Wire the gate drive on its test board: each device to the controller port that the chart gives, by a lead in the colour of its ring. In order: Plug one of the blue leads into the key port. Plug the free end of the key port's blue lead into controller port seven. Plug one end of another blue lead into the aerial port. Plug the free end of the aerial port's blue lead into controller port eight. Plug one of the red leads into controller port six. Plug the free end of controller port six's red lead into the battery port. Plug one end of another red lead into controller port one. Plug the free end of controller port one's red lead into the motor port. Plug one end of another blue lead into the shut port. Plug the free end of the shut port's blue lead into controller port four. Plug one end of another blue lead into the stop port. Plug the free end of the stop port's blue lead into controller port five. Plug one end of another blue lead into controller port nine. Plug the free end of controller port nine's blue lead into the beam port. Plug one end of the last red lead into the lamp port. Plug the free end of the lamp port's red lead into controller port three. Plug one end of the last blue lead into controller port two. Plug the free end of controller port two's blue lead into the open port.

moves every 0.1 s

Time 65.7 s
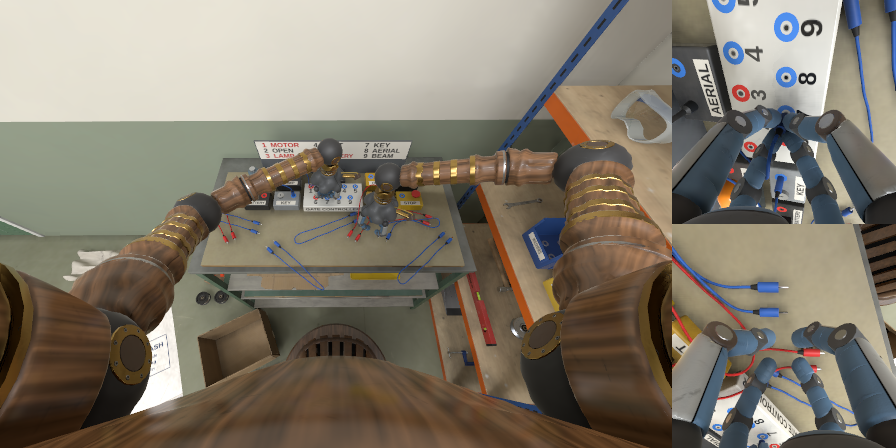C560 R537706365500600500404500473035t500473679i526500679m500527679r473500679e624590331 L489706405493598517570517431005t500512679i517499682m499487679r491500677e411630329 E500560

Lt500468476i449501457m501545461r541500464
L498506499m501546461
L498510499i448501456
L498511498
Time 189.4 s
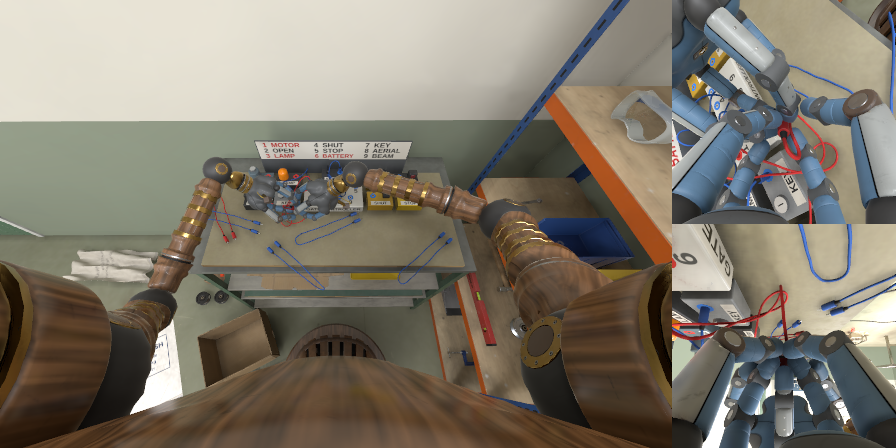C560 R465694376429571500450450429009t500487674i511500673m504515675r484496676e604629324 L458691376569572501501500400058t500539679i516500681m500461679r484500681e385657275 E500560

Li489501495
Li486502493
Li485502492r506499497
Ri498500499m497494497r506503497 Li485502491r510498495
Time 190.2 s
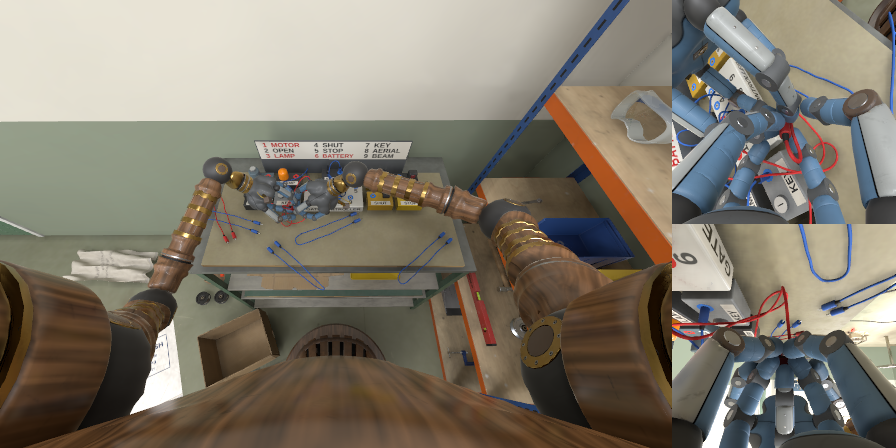C560 R465694376429571500450450429012t500485675i512500673m504517676r483496676e604629324 L458691376569572501501500400058t500539679i513500679m500461679r485499681e385657275 E500560

Rt500497500i503500500m500502500r497500500
Rt500497500i503500500m500504500r496500500
Ri503500500m500503500
Rr498500500
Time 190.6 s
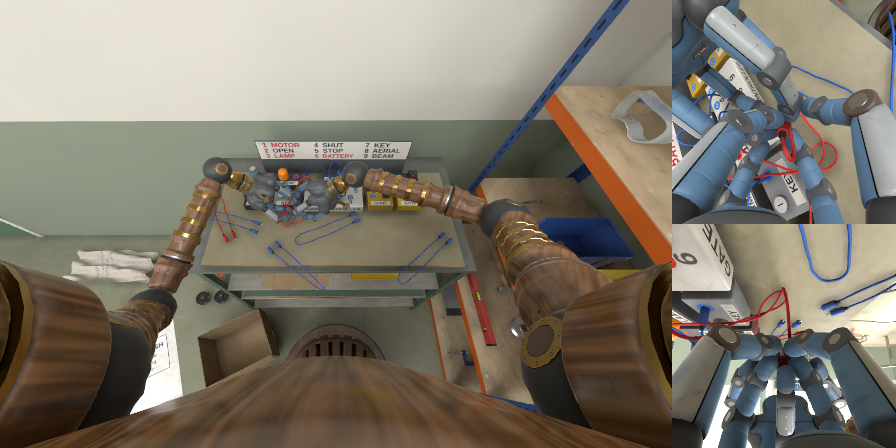C560 R465694376429571500450450429018t500482675i515500673m504520676r479496676e604629324 L458691376569572501501500400058t500539679i515502680m500461679r487497679e385657275 E500560

Rr500501500
Rr501500500
R502499499
R504499499
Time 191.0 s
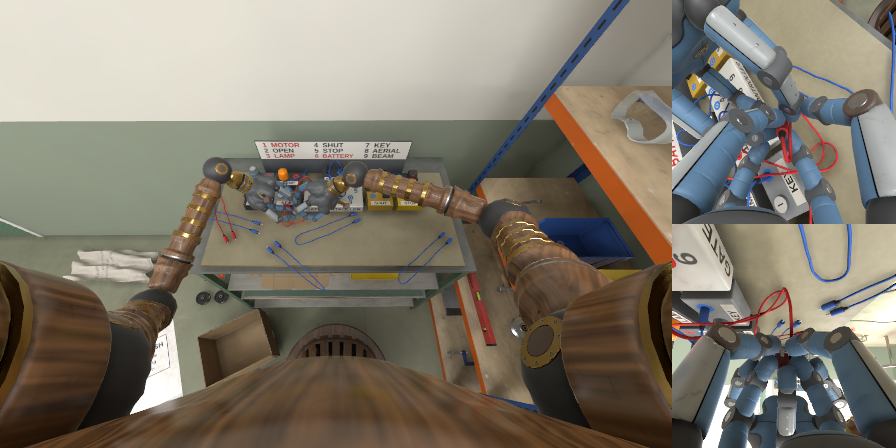C560 R465694376429571500450450429019t500482675i516500673m504520676r480496676e604629324 L458691376569572501501500400058t500539679i515503680m500461679r488496679e385657275 E500560

R510497499
R516494498
R518489498
R517485498t500498501i502500501m499500500r499501501
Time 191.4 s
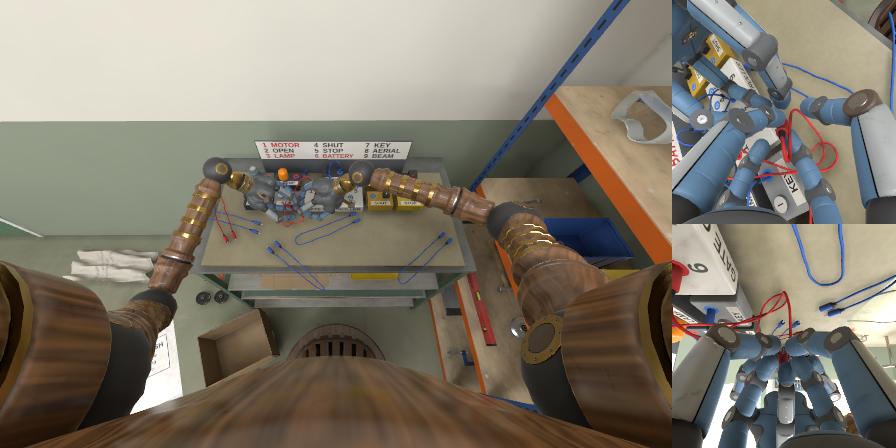C560 R470692376429571501450450429020t500482675i516500673m504521676r480496675e609628321 L458691376569572501501500400058t500539679i515504680m500461679r488495679e385657275 E500560

R515482497t500495502i506500503m498503501r496502502
R514483498t500494503i508500504m497504502r495503502e512490500
R509490498t500495503i508500504m497504502r495502502
R504496499t500496502m498503502r497502502
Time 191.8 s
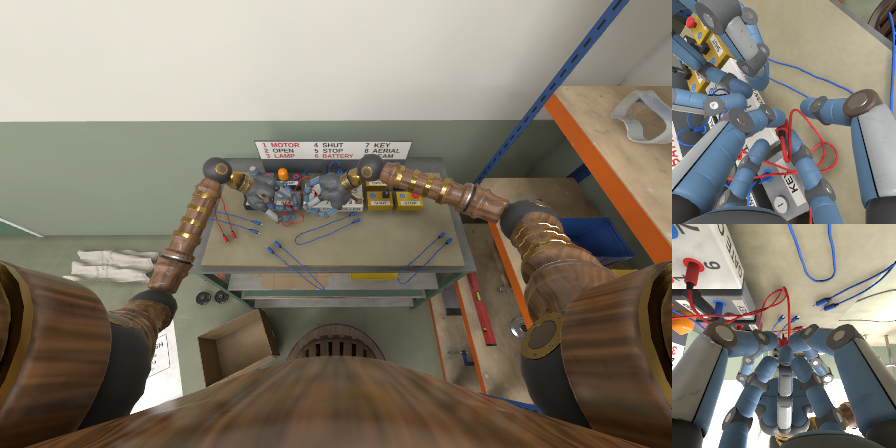C560 R476686376429571501450450429029t500476677i523500677m501524677r476499677e614625321 L458691376569572501501501400058t500539679i515504680m500461679r488495679e385657275 E500560

Ri504500501m499502501r498501501
Ri502500501
Lt500486500i496495498m500511501r499507500
Lt500486503i494492497r499511500
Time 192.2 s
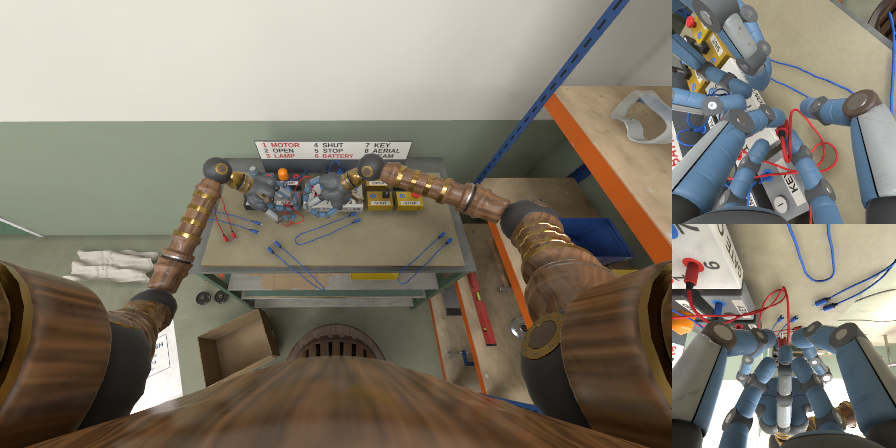C560 R476686376429571500450450429033t500474678i526500679m500526678r474500679e614625321 L458691376569572501501500400054t500536679i515503680m500463679r488496679e385657275 E500560

Lt500486503i491489496m500511501r499514500
Lt500484499i489491494m500511500r503510499
Rm500501500 Li489498494m500511500r506501498
Li493507497m500511500r509492497
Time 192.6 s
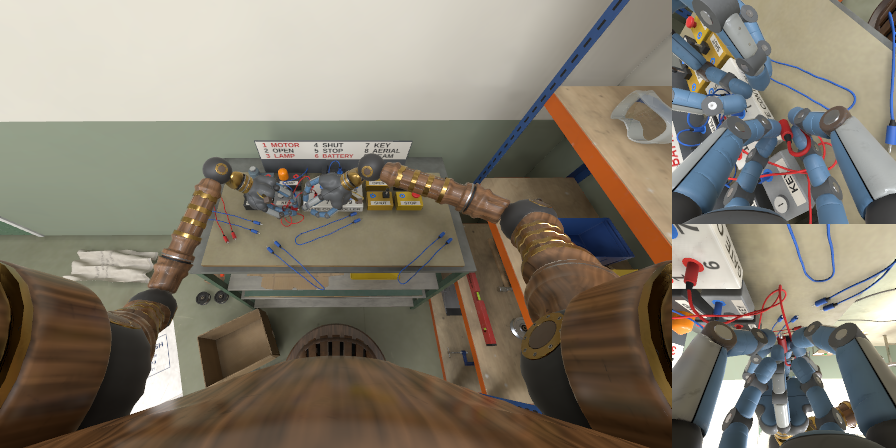C560 R476686376429571500450450429033t500474678i526500679m500526678r474500679e614625321 L458691376569572501501500400023t500519682i509491677m500476681r485508680e385657275 E500560

Li497516498m500511498r512485494
hold
hold
Lt500496498i499496499m499506498r505505497
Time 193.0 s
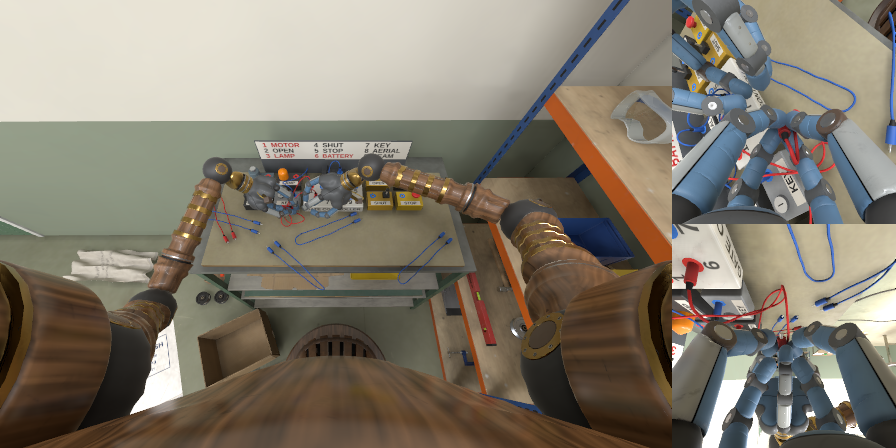C560 R476686376429571500450450429034t500474678i526500679m500527678r474500679e614625321 L458691376569572501501500400011t500515680i513506679m501484680r487494680e385657275 E500560

Lt500494497i498489499m498510497r504512496
Lt500492496i496484498m497513496r505517495
Lt500490495i493485497m498514495r508516494
Lt500488494i492492496m500516493r511511494
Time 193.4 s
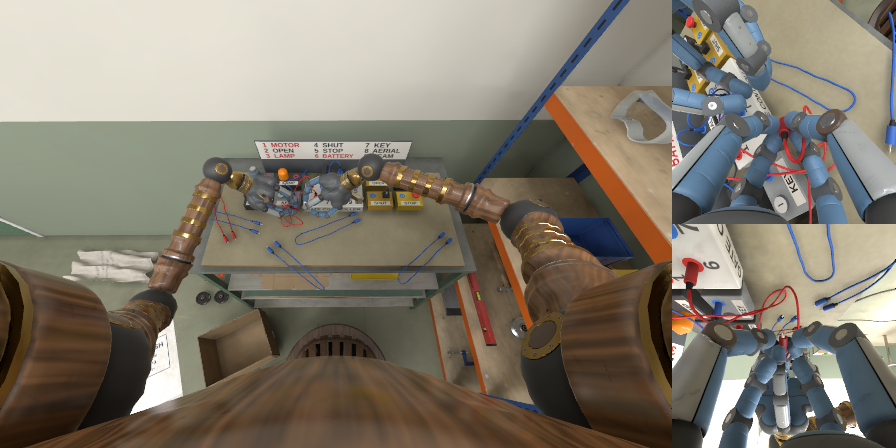C560 R476686376429571500450450429034t500474678i526500679m500527678r474500679e614625321 L458691376569572501501500400009t500514680i513491679m497486681r486508678e385657275 E500560

Lt500498499i497509500m503505498r499492501
Li495511501
hold
Lt500489494i487504492m502518490r514495493
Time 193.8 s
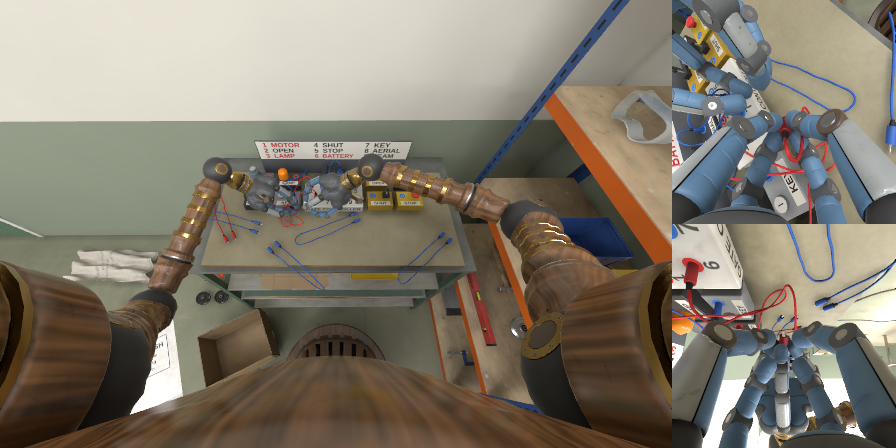C560 R476686376429571500450450429034t500474678i526500679m500527678r474500679e614625321 L458691376569572501501500400010t500516681i513497682m498486682r483502680e385657275 E500560

Lt500482489i477503483m502528483r524498486
Lt500480488i474502481m501530481r526498484
Lt500481489i475502483
hold
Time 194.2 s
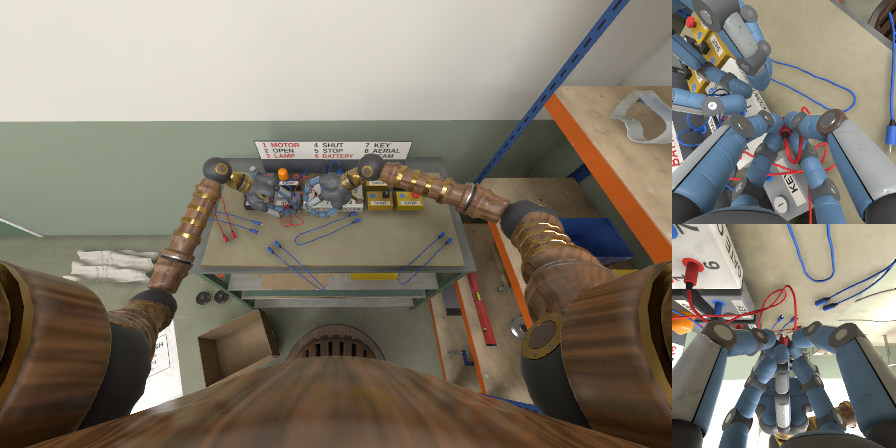C560 R476686376429571500450450429034t500474678i526500679m500527678r474500679e614625321 L458691376569572501501500400007t500514680i512497680m499487681r485502679e385657275 E500560

hold
hold
R509498501498502498500 L499494501499500501500
R520496505495505495500 L496488506498498503500
R537496511490513489500 L488486518497495506500
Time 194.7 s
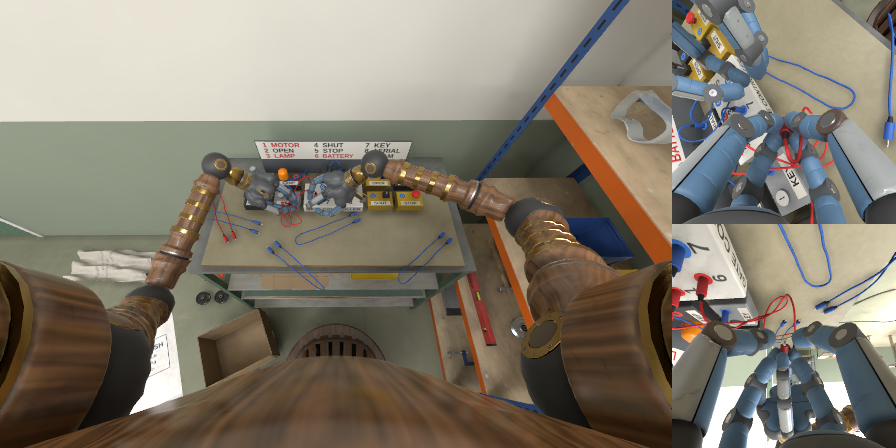C560 R482685378433575500443449435034t500474678i526500679m500527678r474500679e616623321 L456688379567574501503498400007t500514680i512497680m499487681r485502679e384655277 E500560

R552497515484520482500 L480488531495492510500
R559497518482527478500e507478510 L474492542493488514500
R558499519482532475500 L470495549493484517500t500480488i474503482m501530480r526498483
R556507517484536473500 L468496551493481519500t500478487i471503480m501533478r529498481e493461550
